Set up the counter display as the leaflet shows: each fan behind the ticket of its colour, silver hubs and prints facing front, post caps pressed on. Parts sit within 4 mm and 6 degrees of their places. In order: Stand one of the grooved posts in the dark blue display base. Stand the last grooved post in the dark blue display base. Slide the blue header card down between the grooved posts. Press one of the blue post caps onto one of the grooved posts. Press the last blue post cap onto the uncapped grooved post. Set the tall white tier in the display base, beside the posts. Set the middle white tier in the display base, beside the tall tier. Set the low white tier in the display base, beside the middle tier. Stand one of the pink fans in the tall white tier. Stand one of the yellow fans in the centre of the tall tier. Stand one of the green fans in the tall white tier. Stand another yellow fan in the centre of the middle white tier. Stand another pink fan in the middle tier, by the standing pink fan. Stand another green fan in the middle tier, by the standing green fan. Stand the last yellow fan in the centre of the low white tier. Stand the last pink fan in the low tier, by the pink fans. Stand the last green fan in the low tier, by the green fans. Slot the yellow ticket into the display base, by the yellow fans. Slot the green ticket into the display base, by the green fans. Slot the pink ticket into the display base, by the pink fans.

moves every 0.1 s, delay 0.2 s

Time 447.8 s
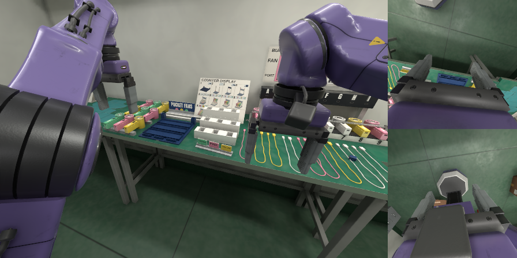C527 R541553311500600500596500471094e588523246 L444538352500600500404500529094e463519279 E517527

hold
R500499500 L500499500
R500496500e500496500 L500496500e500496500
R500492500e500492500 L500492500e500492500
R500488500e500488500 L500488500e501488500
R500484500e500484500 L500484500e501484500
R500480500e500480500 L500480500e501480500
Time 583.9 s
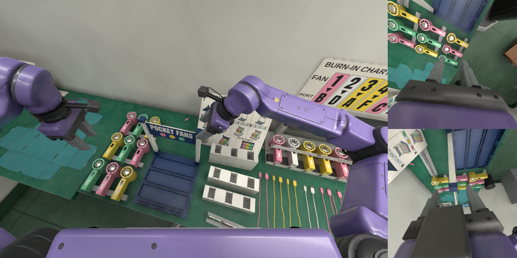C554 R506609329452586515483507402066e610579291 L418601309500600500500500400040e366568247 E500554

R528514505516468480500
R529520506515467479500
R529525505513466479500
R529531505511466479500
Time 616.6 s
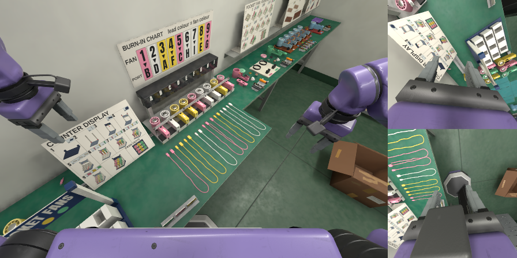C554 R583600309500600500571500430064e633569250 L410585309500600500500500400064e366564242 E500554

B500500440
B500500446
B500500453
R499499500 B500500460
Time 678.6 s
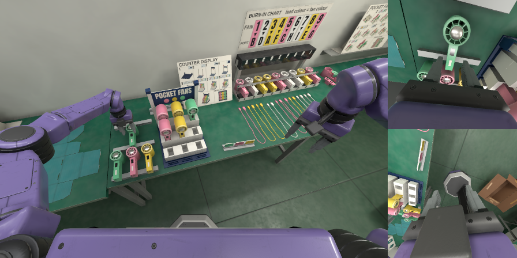C554 R582600309500600500571500430064e633569247 L412668363505599484596500526046e396582295 E500554

hold
L500500500500500500500
hold
L500500500
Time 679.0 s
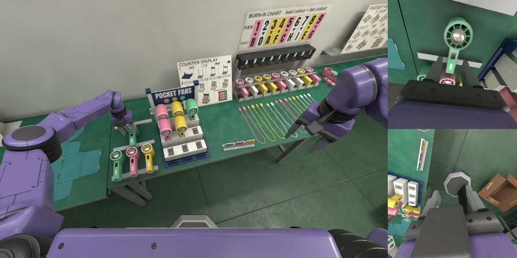C554 R582600309500600500571500430064e633569247 L411670364505599484596500526046e398584296 E500554

L500501500
L500505500
L500510500
L500518500
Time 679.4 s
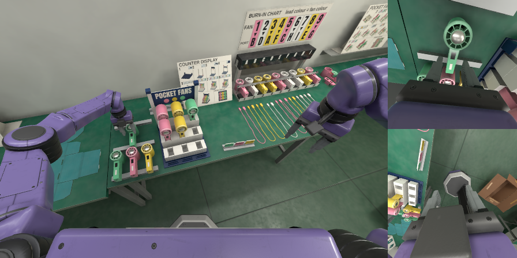C554 R582600309500600500571500430064e633569247 L411670364505598483596500526046e398584296 E500554

L500524500
L500528500
L500528500
L500523500
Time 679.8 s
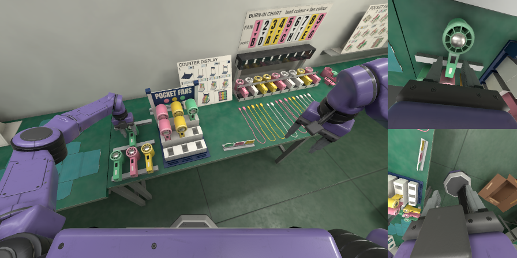C554 R582600309500600500571500430064e633569247 L411677364505598483596500526046e401589297 E500554

L500517500
L500509500
L500504500
hold
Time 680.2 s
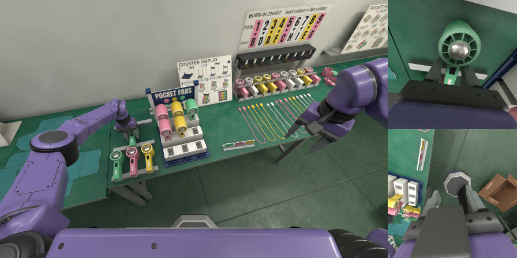C554 R582600309500600500571500430064e633569247 L411684364505598483596500526046e405593298 E500554

hold
L500500500500500500460
L500500500500500500460
L500500500500500500460
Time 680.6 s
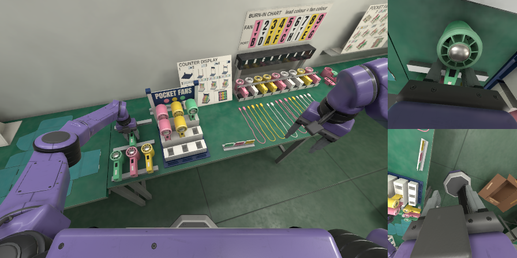C554 R582600309500600500571500430064e633569247 L411685364505598483596500526040e405593298 E500554

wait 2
L500497500
L500493500
L500486501
L500479500
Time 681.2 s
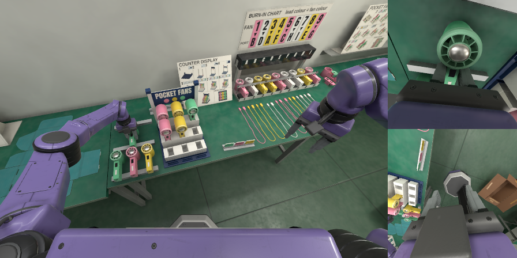C554 R582600309500600500571500430064e633569247 L411685364505598483596500526030e405593298 E500554

L502470501503500500500
L506462502508499501500
L511452504514499502500
L517442504520498503500
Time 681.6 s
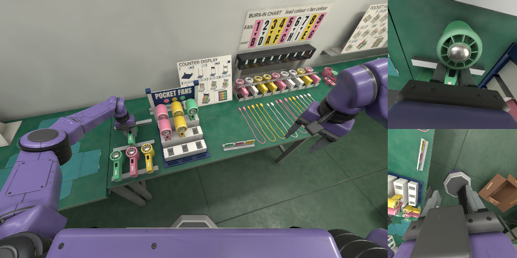C554 R582600309500600500571500430064e633569247 L412677364505599485596500526030e401589297 E500554

L523435503524498503500e461470469
L528432501527498503500e465474467
L533433498528498504500e473481471
L538435495529498504500e479483474
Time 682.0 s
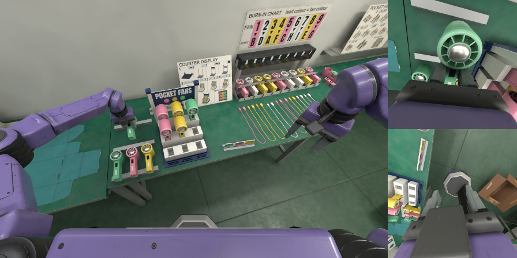C554 R582600309500600500571500430064e633569247 L417657366500599510596497528030e387577288 E500554

L544441491530497505500
L549447487531497505500
L555455483531496506500
L559463479531496506500
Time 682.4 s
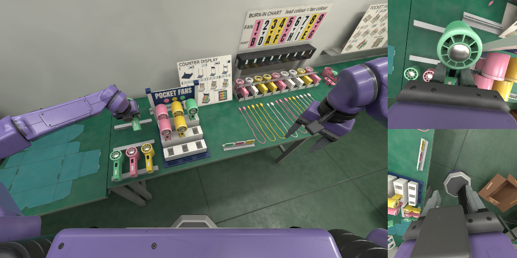C554 R582600309500600500571500430064e633569247 L431634364494589545595492529030e379571279 E500554

L562474476530497506500
L564484474528497507500
L565494474526497507500
L566502475524497507500
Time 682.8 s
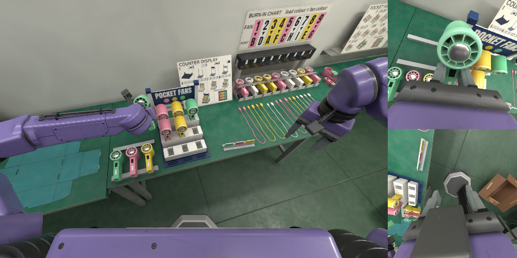C554 R582600309500600500571500430064e633569247 L451622357485566573595488530030e382567283 E500554

L566512477522497507500
L566519479520498507500
L563527485518498507500
L560533493515499508500
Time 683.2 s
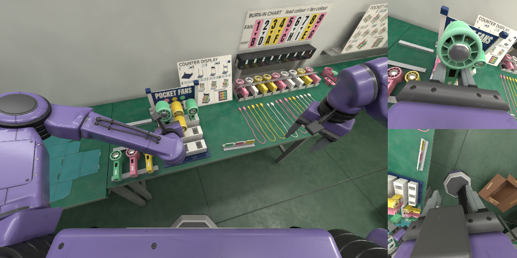C554 R582600309500600500571500430064e633569247 L477625347476538589595488530030e417562305 E500554

L554537506512500508500
L547539521508502508500
L534536537504502508500
L520531549501503507500
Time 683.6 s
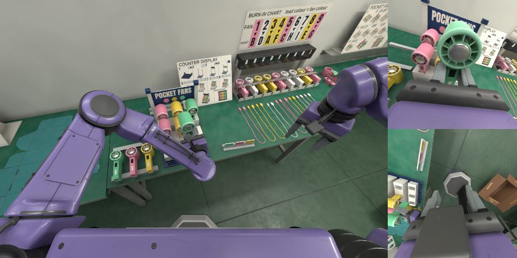C554 R582600309500600500571500430064e633569247 L494635347472521594595492530030e444567309 E500554

L507524552499503505500
L498519546498503504500
L495514535
L494509523
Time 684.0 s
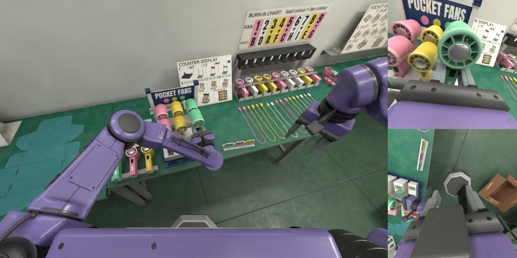C554 R582600309500600500571500430064e633569247 L502646363473517595596498528030e452582307 E500554

L496505512
L497502505
hold
hold
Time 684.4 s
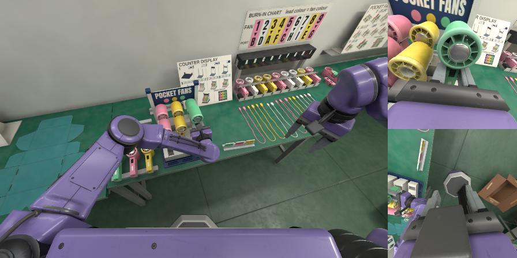C554 R582600309500600500571500430064e633569247 L501649371474517595596500526030e450587307 E500554

L499500500
hold
L500502500
L500506499
L500512499
L500519499
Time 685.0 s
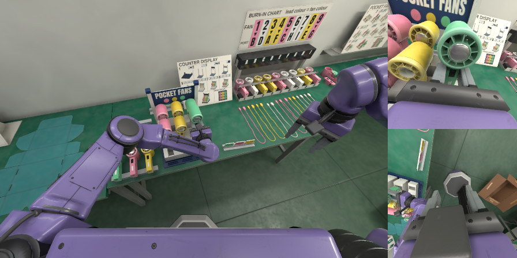C554 R582600309500600500571500430064e633569247 L500650371474518595596500526030e450588307 E500554

L500523499
L500526499
L500523500
L500519500500501500500
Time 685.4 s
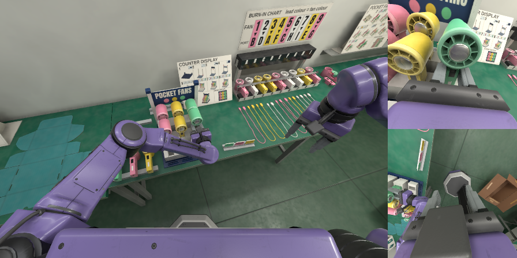C554 R582600309500600500571500430064e633569247 L500655371474518595596500526030e451592306 E500554

L500511499
L500506499
hold
hold
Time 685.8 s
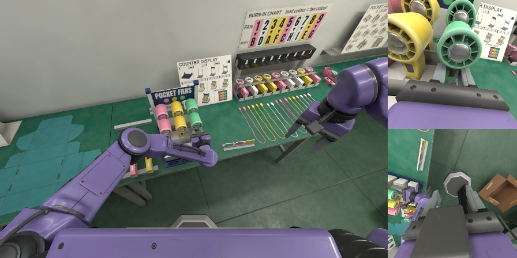C554 R582600309500600500571500430064e633569247 L500662371474518595597500526030e453598303 E500554

hold
L500501500500500500516
hold
hold
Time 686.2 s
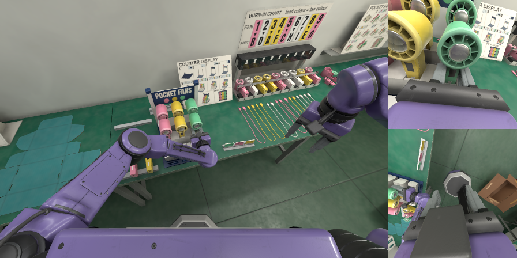C554 R582600309500600500571500430064e633569247 L501663371475517595597500526030e453598304 E500554

L500499497
L502498491
L504496482
L506495471499500499500
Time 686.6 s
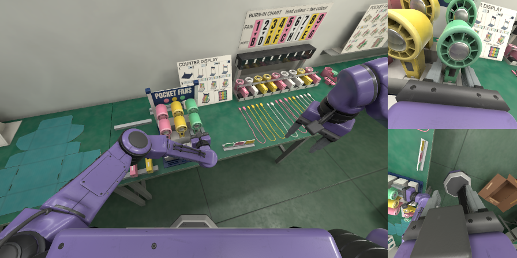C554 R582600309500600500571500430064e633569247 L501663371475517595597500526046e453598303 E500554

L502495461495500498500
L494496452489500497500e484482509
L480498447480499495500
L466499444472499493500
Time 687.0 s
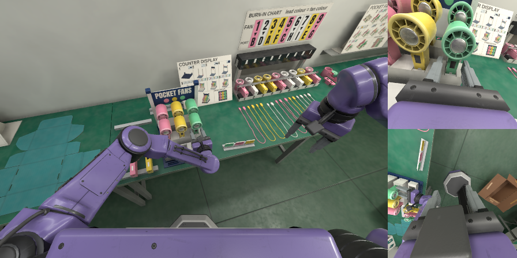C554 R582600309500600500571500430064e633569247 L502661360476521595597499525046e452593305 E500554

L456499445465499491500
L450498449462499490500
L448497456461499490500
L448497464460499490500
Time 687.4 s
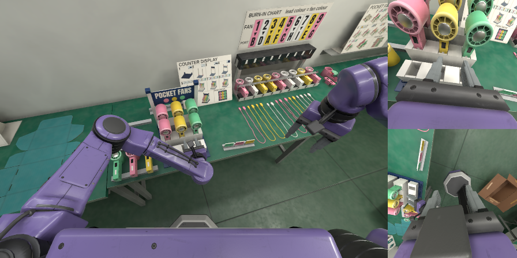C554 R582600309500600500571500430064e633569247 L493661343478548585597500526046e436587308 E500554

L447498472460500489500
L447499479460500489500
L446500486460500489500
L447501493459500489500
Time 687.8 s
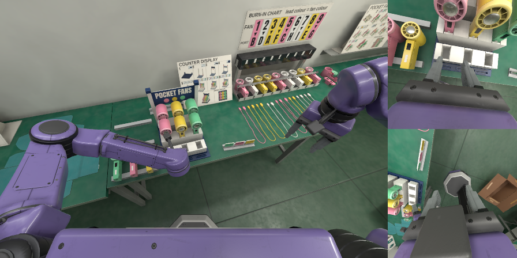C554 R582600309500600500571500430064e633569247 L475660329485584552597501526046e404585300 E500554

L447504499459499489500
L449506504460499489500
L455511507465499489500
L464515508472499491500
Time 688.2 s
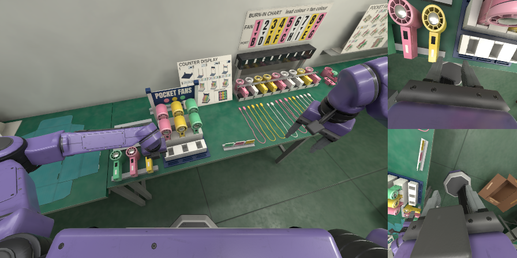C554 R582600309500600500571500430064e633569247 L456660326497600506597501526046e386583286 E500554

L476518506481500494500
L487517503490500497500
L495512501
hold
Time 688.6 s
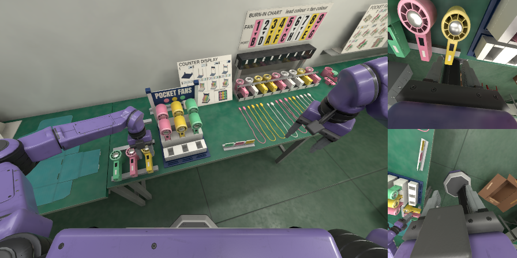C554 R582600309500600500571500430064e634569247 L442666328509594468597500526046e386584286 E500554

hold
hold
L500501500
L500505499
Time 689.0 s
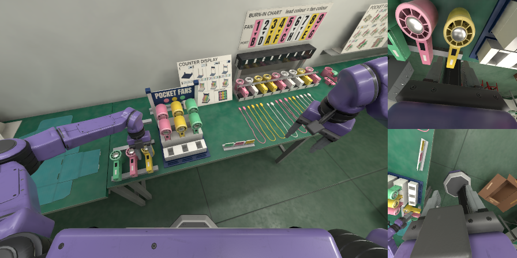C554 R582600309500600500571500430064e633569247 L441668328509594467596500526046e386585286 E500554

L501510499
L501517499
L500523499
L500527499e506515501
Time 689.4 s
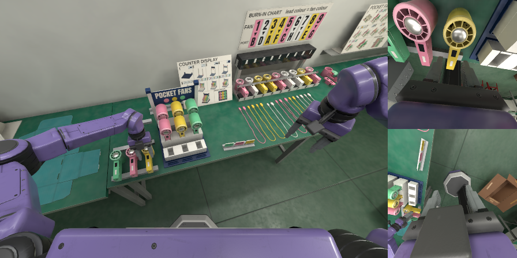C554 R582600309500600500571500430064e633569247 L441670328509594467596500526046e386586286 E500554

L500528500
L500524500
L500518500
L500510500
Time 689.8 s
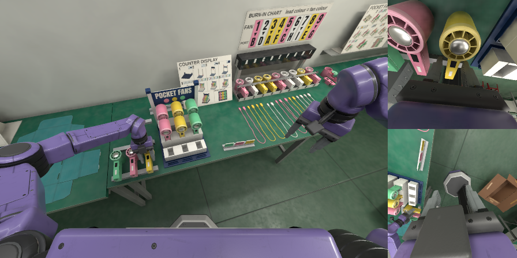C554 R582600309500600500571500430064e633569247 L441681328509594467596500526046e389592287 E500554

hold
hold
L500500500
hold
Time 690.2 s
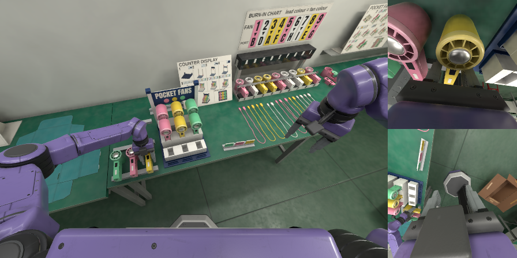C554 R582600309500600500571500430064e633569247 L441684328509594467596500526046e390593287 E500554

L500500500500500500460
L500500500500500500460
L500500500500500500471
hold
L500499500
L500496500
L500490500
L504479498503500501500
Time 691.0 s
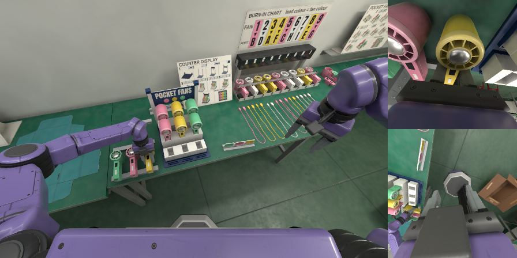C554 R582600309500600500571500430064e633569247 L441684328509594467596500526030e390593287 E500554

L509470494508500503500
L518462488517500505500
L528459482526500507500
L537461481533501509500
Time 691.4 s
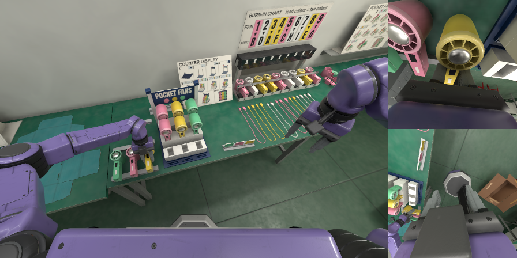C554 R582600309500600500571500430064e633569247 L442678327508595471596500526030e388590286 E500554

L542464483537501510500e500492502
L545470489538500510500
L546474496539500510500
L546480505540500510500
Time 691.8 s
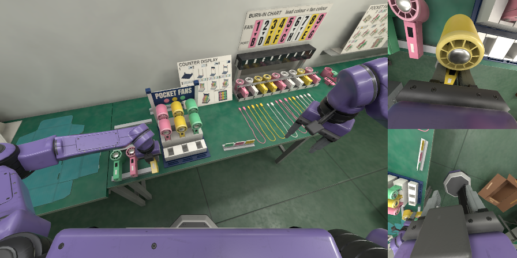C554 R582600309500600500571500430064e633569247 L455663321496599512597501526030e384584285 E500554

L546484513541500510500
L545489523541500510500
L544493532540500511500
L540497541538500511500
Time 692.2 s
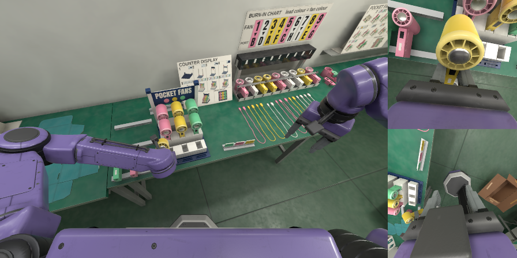C554 R582600309500600500571500430064e633569247 L471656322484581557596500526030e405583301 E500554

L536501546535500510500
L526504545527501507500
L515507540518501505500
L504507529510500503500
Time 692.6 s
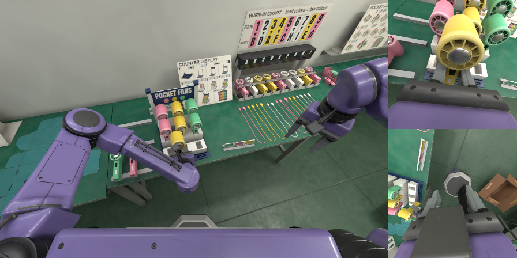C554 R582600309500600500571500430064e633569247 L483656334477550583596500527030e429582308 E500554

L498506519
L497504510
hold
hold
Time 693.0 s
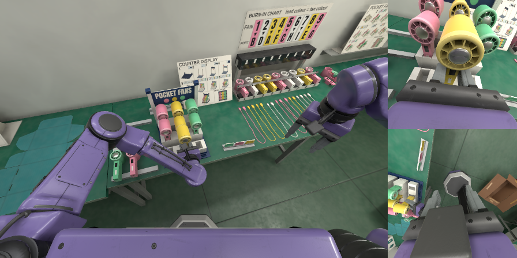C554 R582600309500600500571500430064e633569247 L487658346476534591597500526030e438585308 E500554

L500500500500500500500
hold
L499500500
L499503500
L500508499
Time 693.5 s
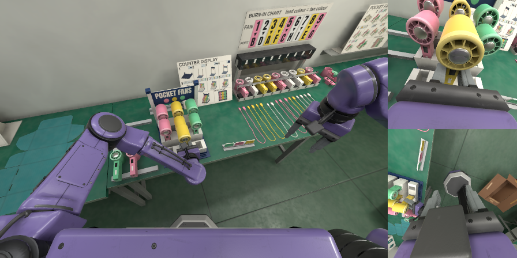C554 R582600309500600500571500430064e633569247 L487659347475534591596500526030e437586308 E500554

L500515499
L500521499
L500524499
L500525499500501499500
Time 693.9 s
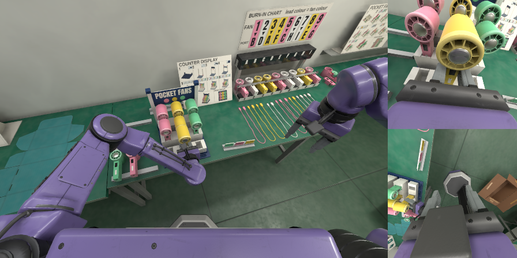C554 R582600309500600500571500430064e633569247 L487661347475534591596500526030e438588308 E500554

L500521500
L500516500
L500509499
L500504499
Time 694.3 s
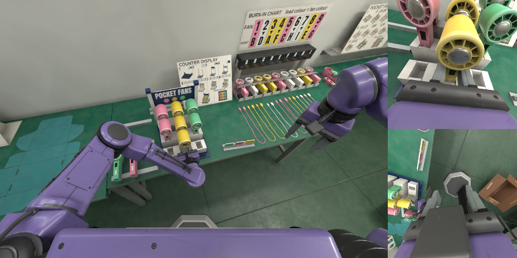C554 R582600309500600500571500430064e633569247 L487670347476534591597499526030e439594306 E500554

hold
hold
hold
L500501500500500500516
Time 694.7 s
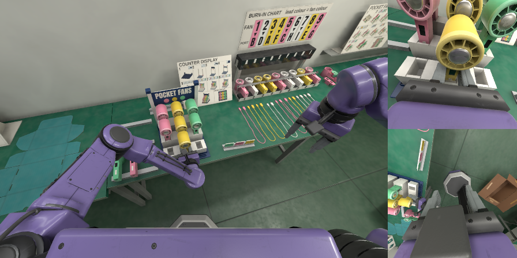C554 R582600309500600500571500430064e633569247 L487672347476534591597499526030e439596306 E500554

hold
hold
hold
L500499497
L501497492
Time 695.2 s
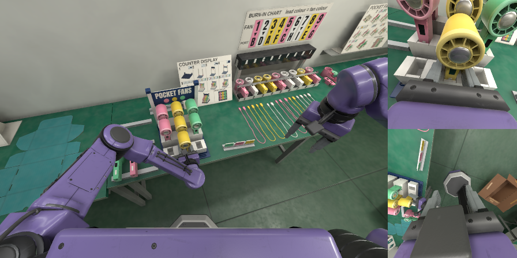C554 R582600309500600500571500430064e633569247 L487672347476534591597499526046e439596306 E500554

L504494484499500500500
L506490474
L502488464496500499500
L492488457491500498500
